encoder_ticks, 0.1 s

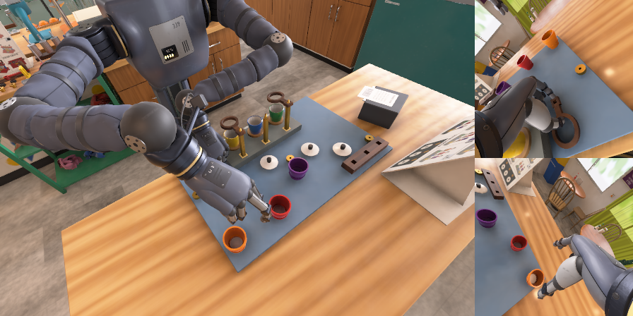R joints 90 39 -81 76 83 -62 8, 680 -181 197, 0 0 -100, 86 50 0, 96, tips 15 -12 123, 23 104 125, 6 106 125, -10 40 66, -21 39 60. L joints 78 0 -100 100 40 -89 102, 453 -118 27, 0 0 -100, -100 5 0, 29, tips 15 -15 125, 16 -74 125, 7 -45 63, -10 -42 57, -22 -42 51. Torso joints 700. Base. Camera 860 -269 589, -54 32 -78, 61 78 -10
3074,2486,1125,2911,2993,1343,2136,96,15,-12,123,23,104,125,6,106,125,-10,40,66,-21,39,60,2937,2052,905,3187,2499,1039,3209,29,15,-15,125,16,-74,125,7,-45,63,-10,-42,57,-22,-42,51,700,0,0,2048

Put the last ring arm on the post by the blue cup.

3075,2487,1125,2911,2993,1342,2136,92,15,-4,124,23,96,125,6,97,125,-10,40,65,-21,40,59,2956,2055,920,3202,2516,1023,3206,14,16,-32,122,16,-61,123,7,-44,64,-10,-42,57,-21,-41,51,700,0,0,2048
